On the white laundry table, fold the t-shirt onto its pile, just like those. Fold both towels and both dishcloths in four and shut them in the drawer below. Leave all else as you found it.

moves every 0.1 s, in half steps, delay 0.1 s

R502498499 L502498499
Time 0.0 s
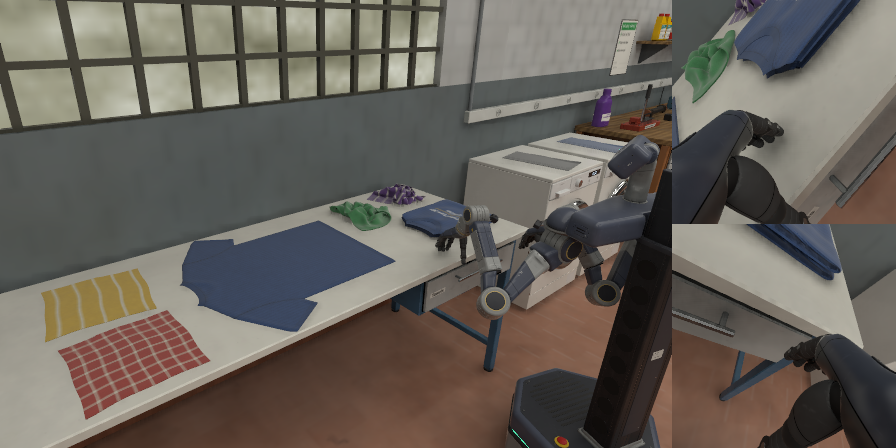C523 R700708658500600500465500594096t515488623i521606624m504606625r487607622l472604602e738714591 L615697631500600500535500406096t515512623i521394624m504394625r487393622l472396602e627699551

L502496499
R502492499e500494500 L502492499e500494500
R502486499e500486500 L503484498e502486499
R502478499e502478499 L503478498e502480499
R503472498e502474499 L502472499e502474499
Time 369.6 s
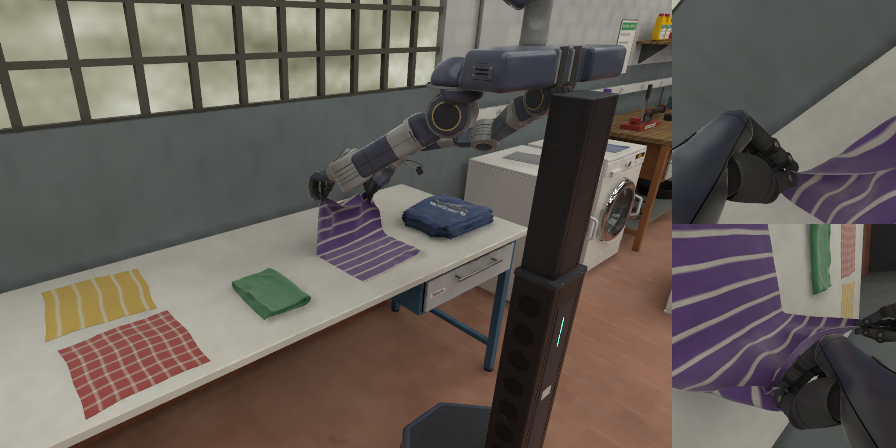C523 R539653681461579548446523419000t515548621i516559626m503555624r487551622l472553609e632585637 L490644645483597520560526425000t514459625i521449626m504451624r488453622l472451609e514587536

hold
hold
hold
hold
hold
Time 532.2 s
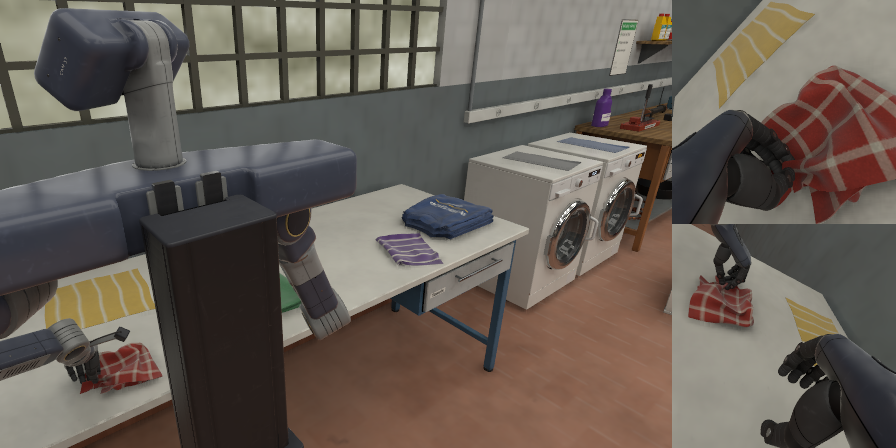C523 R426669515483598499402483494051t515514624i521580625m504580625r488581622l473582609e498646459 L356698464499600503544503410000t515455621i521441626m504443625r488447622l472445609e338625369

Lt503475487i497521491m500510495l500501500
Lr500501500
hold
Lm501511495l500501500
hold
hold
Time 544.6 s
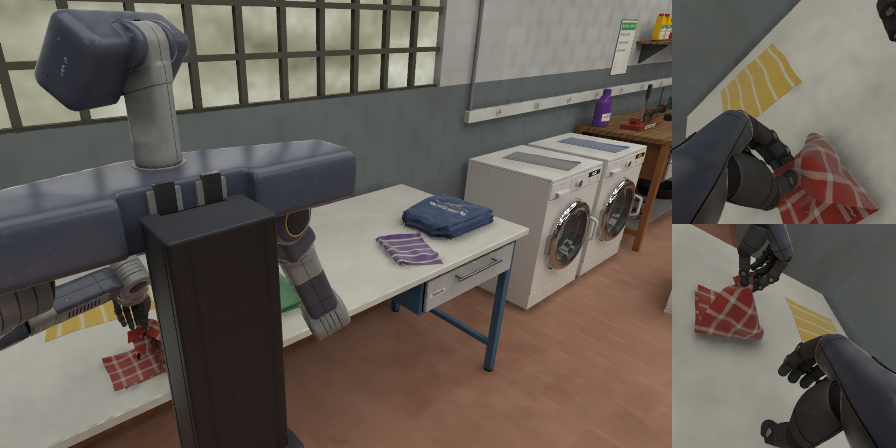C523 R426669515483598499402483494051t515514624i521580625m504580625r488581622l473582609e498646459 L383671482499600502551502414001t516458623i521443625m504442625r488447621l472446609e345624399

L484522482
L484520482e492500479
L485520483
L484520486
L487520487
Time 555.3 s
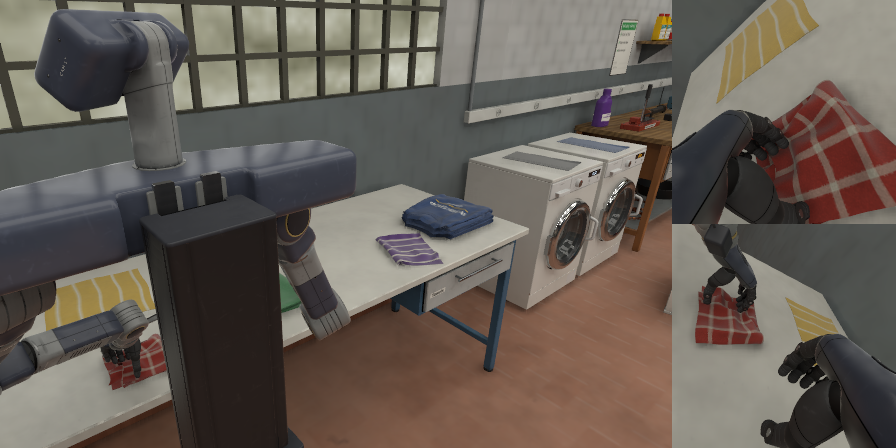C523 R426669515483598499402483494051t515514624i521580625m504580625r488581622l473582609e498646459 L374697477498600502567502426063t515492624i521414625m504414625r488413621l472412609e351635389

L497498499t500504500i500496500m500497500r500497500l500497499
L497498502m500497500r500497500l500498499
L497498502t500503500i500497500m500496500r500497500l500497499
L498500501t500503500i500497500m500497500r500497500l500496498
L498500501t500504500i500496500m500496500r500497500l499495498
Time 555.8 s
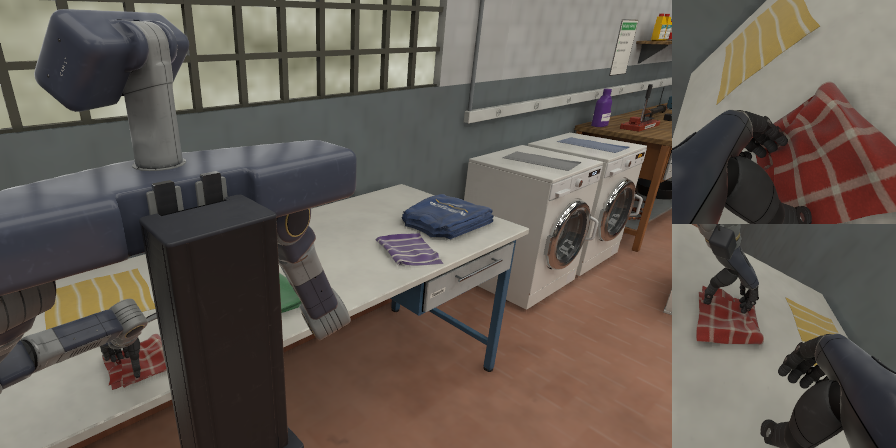C523 R426669515483598499402483494051t515514624i521580625m504580625r488581622l473583609e498646459 L373697477498600502567502426072t515497624i521410625m504409625r488409622l473409609e351634389

L497498502r500497500l500496498
Lt500504500i500496500m500496500r500496500l499494498
L498498501
L497500502t500504500i500496500m500496500r500496500l499494498
L497500502
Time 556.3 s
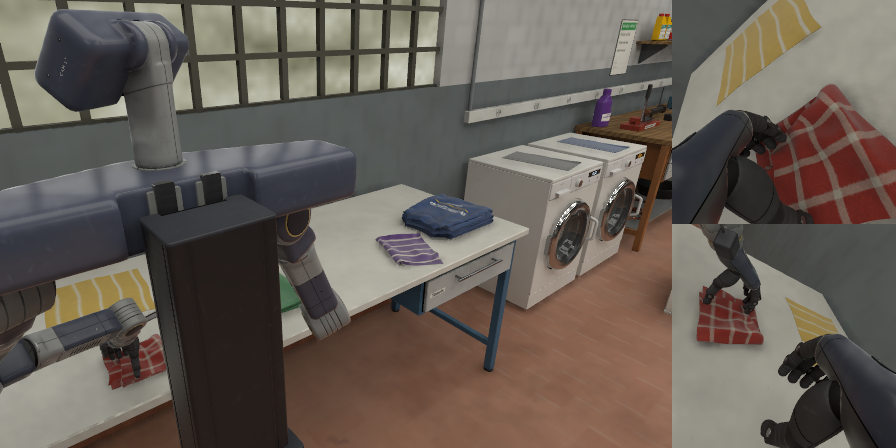C523 R426669515483598499402483494051t515514624i521580625m504580625r488581622l473583609e498646459 L372697478498600502567502426083t515502624i521404625m504404625r487404622l472404607e351634390

L498498501
hold
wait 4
L499494498
L499488498
L501484497e490490503
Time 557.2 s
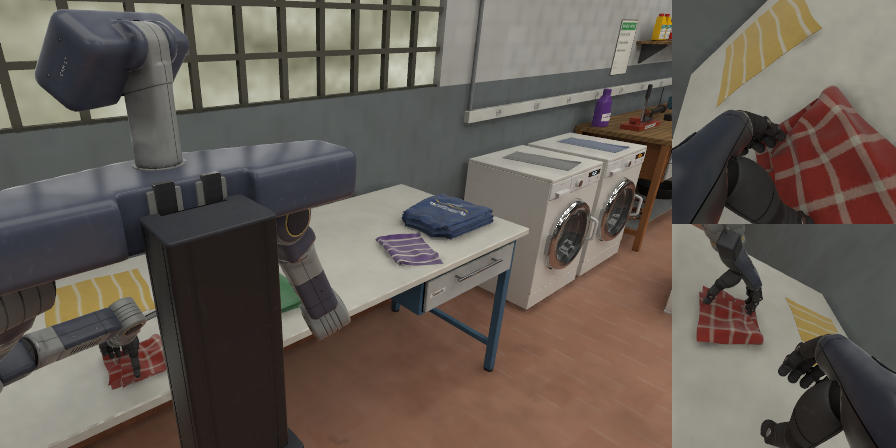C523 R426669515483598499402483494051t515514624i521580625m504580625r488581622l473582609e498646459 L371697479498600502567502426088t515505624i521402625m504402625r487401622l472402605e351634390

L501484497e491490505
L501484497
L498482497t500496500i500504500m500503500r500503500
L486470485501502502500t500493501i500503500m500502500l500502501
L474458473504504502500t500497500i500502500m500503500r500503500l501500500
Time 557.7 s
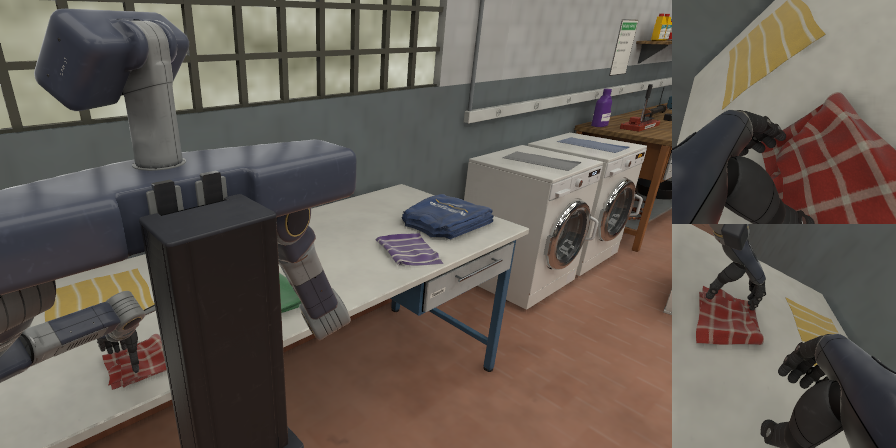C523 R426669515483598499402483494051t515514624i521580625m504580625r488581622l473582609e498646459 L371692479498600502567503426086t515504624i521403626m504403625r487402622l472402605e349632390

L467452469504504502500t500497500i500502500r500504500l500504502
L466450467504506502500t501487501i500507501m500504500r500506500l500506502e469480460
L467450469505506504500t500497500i500505500m500505500l500503502e469476460
L471454471t500498499m500505500r500504500l500503501
L481472481501502502500i500502499m500504500l500502501
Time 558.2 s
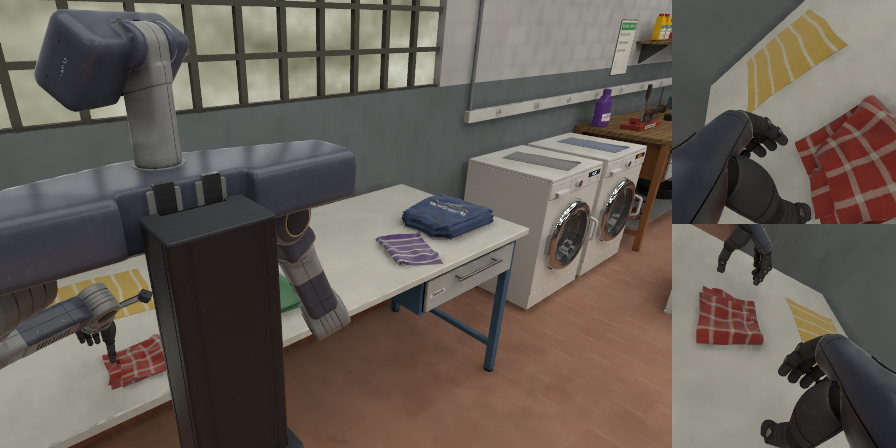C523 R425669515483598499402483494051t515514624i521580625m504580625r488581622l473582609e498646459 L363680471495600506563508423068t515492625i521410626m504408625r488409622l472408608e342628379

Lt500491500i500504500m500503500
Lt500499500i499500500m500501500
Lt500502500i500499500
R497500499500502500500t500499500m500501500l500501500 L500498500t500504500i500499500m500501500l500501500
R478500502499514498500 L486494508
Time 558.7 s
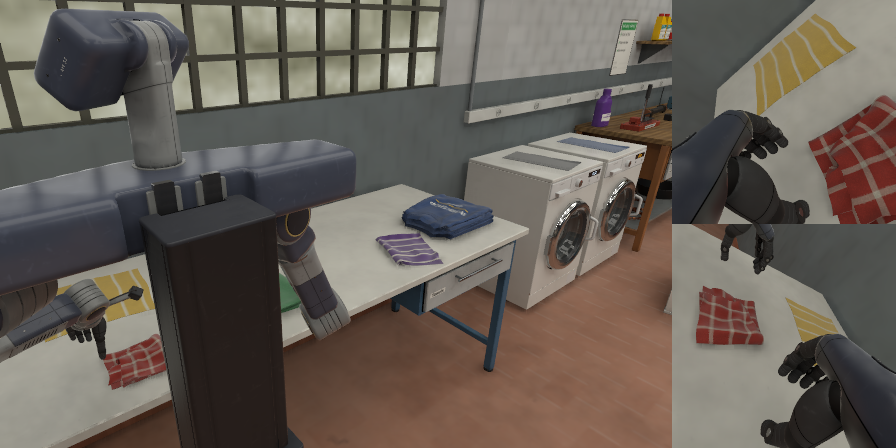C523 R425669515483598499402483494051t515514624i521580625m504580625r488581622l473582609e498646459 L360676469495600506563508422065t515492625i521412625m504412625r488411622l472409609e340627376

R458498504499526498500i500501500r500501500 L473492517500502500500t500499500m500500501r500501500
R449498508501532497500 L466492521t500494500i500502500m500501500
R448498506501534497500t500499500r500501500 L466490521501502502500t500499500r500502500l500501500
R448498506500534500500 L466490521t500497500i500502500m500502500e487482510
R449498508500532500500i500501500m500501500r500501500l500501500 L466490521t500501500i501500500m500501500e486480511
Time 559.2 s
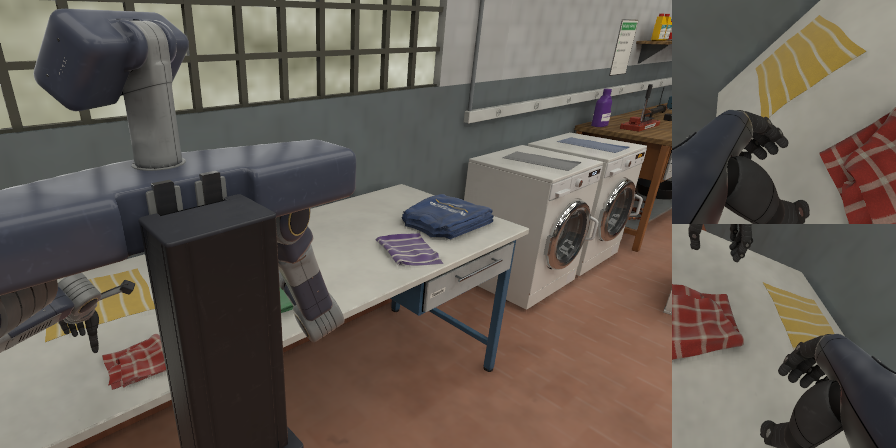C523 R415669517485599502403485517053t515513624i521581625m504581625r488581622l473583609e494647458 L353674474494600506561508422062t515490625i521413625m504413625r488412622l472411609e338624378

R449500508499532498500 L469490521502502499500t500501500i500501500
R449500508501534497500 L469490521t500501500i500501500r500501500l500501500
R449498508501534497500 L466490521501502502500m500501500
R449498508500532500500t500499500m500501500r500501500 L469490521r500502500l500501500
R449498508500532500500 L469490521t500495500i500502500m500501500
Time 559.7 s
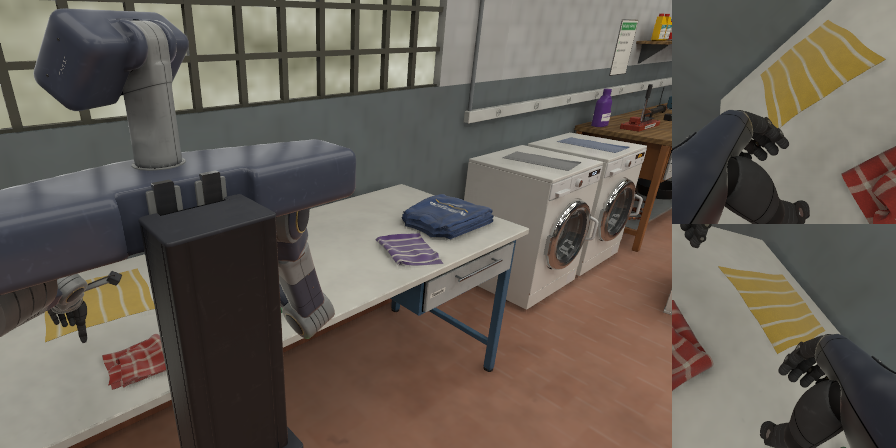C523 R400669520489599505412487546054t515512624i521582625m504582625r488582622l473584609e488647463 L343672480494600507560509421062t515491625i521415625m504414625r488414622l472412609e335620381

R450498507499534498500i500501500l500501500 L466490521503502501500t500499500m500502500l500501500e489482513
R449498508501534497500 L468490520t500496500i500502500
R448500506501532497500t500499500 L469490521500502500500t500501500i500500499m500501500r500501500l500501500
R449498508500532500500 L469490521500502500500i500501500m500501500
R453498508500532500500 L469490519
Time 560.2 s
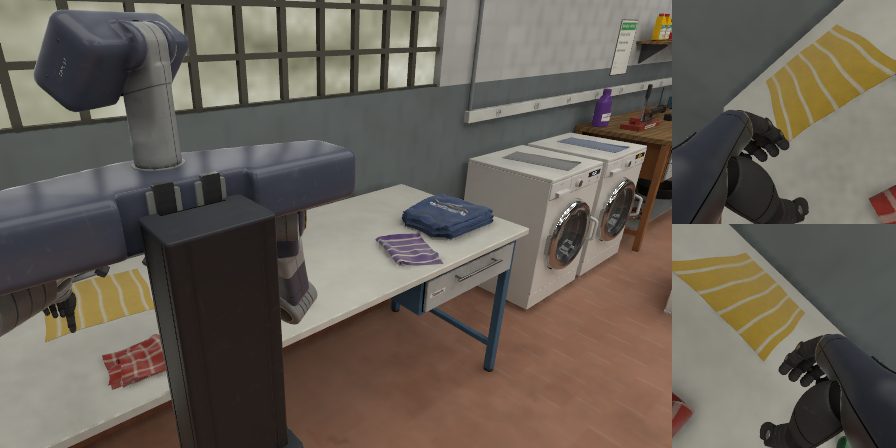C523 R386669523493599508430489571056t515511624i521582625m504582625r488583622l473585609e478644472 L334670487494600508559509420057t515488625i521417625m504416625r488416622l472414609e333616385

R472498503500520500500 L483494510
L495496503
R502496499
hold
hold
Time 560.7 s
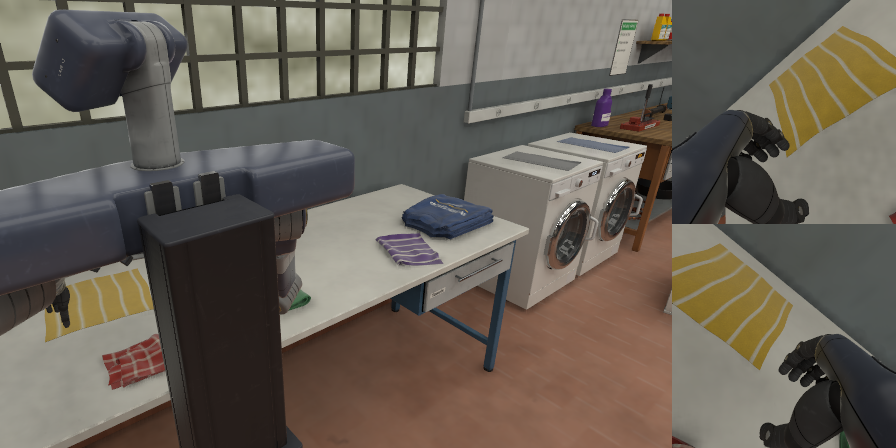C523 R379669524494599508442490581056t515511624i521582625m504582625r488583622l473585609e471641476 L330669490494600508559510420057t515489625i521417625m504417625r488416622l472414609e333614387

R502500499
hold
hold
R504500500
hold
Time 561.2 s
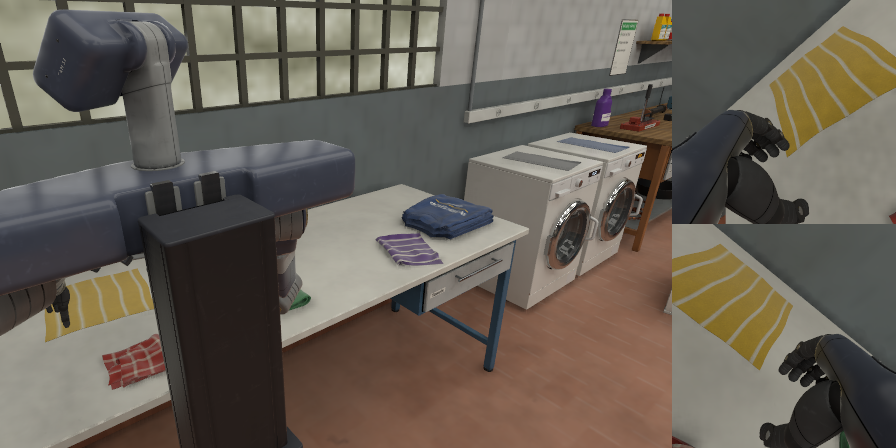C523 R379669524494599508442490581056t515511624i521582625m504582625r488583622l473585609e471641476 L330669490494600508559510420057t515489625i521417625m504417625r488416622l472414609e333614387

R502498499
hold
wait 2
Re499502510 Le495500503
Re498510513 Le494506501
R502496499e496514512 Le494512501
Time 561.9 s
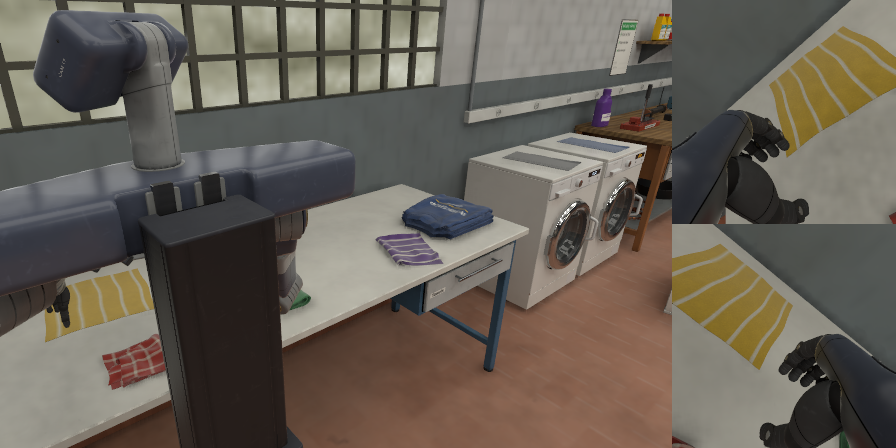C523 R379669524494599508442490581056t515511624i521582625m504582625r488583622l473585609e471642477 L330669490494600508559510420057t515489625i521417625m504417625r488416622l472414609e332614387

Re494518513 L502496499e494514501
Re492520514 Le492514502
Re492522514 Le492516502
Re492524517 Le493520504
Re490526518 Le493522504
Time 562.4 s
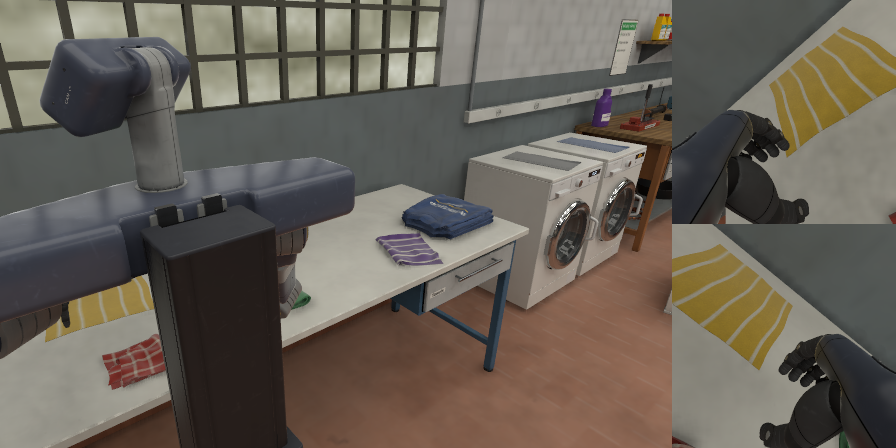C523 R379669524494599508442490581056t515511624i521582625m504582625r488583622l473585609e470647480 L330669490494600508559510420057t515489625i521417625m504417625r488416622l472414609e330618387

Re490526518 Le493520504
Re490524518 Le493520504
Re489524516 Le493520504
Re489524516 Le493520504
Re488522519 Le494520506
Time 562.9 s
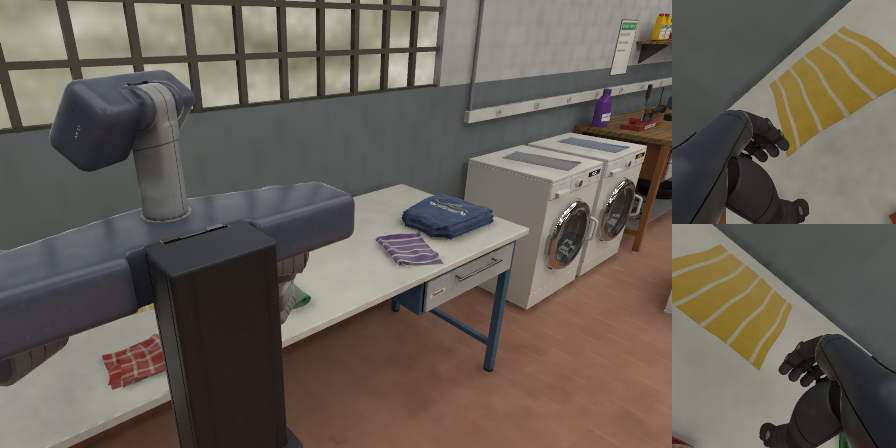C523 R379669524494599508442490581056t515511624i521582625m504582625r488583622l473585609e467655484 L330669490494599508559510420057t515489625i521417625m504417625r488416622l472414609e328624387

Re488522519 Le494520506
Re487522517 Le494520506
R502500499e487522517 L502498499e494520506
Re489520516 Le496518505
Re489514513 Le496514505
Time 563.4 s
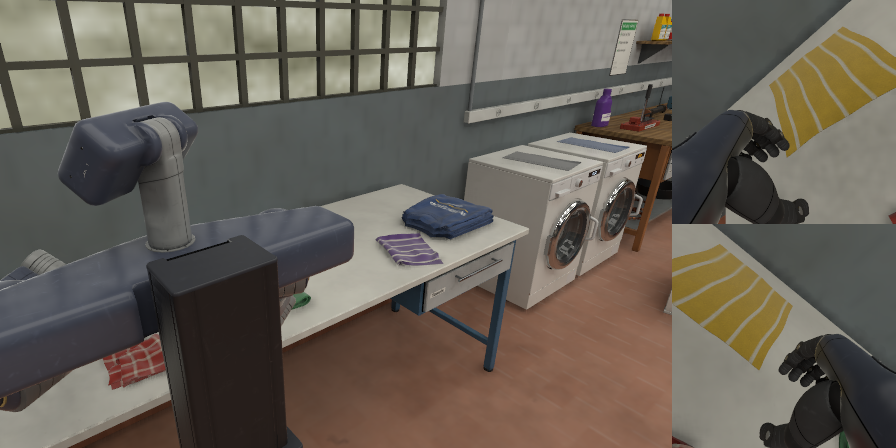C523 R379669524494599508442490581056t515511624i521582625m504582625r488583622l473585609e464661489 L330669490494600508559510420057t515489625i521417625m504417625r488416622l472414609e327630388

Re492510510 Le498512504
Re492508507 L502500499e499510503
Le499508503
hold
hold
